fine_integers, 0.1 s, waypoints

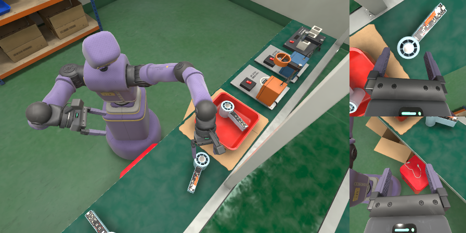R 414 54 196, -12 84 -53, 99 14 0, 68. L 491 404 106, 43 7 -90, 18 -98 1, 68. Camera 753 273 778, -53 4 -85, 3 100 2
41422,5367,19562,-14728,-17023,-8189,6783,49140,40434,10609,-30176,-2698,-6896,6788

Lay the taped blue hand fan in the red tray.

41403,5370,19633,-14691,-16926,-8254,6783,49149,40432,10608,-30162,-2913,-6860,6788
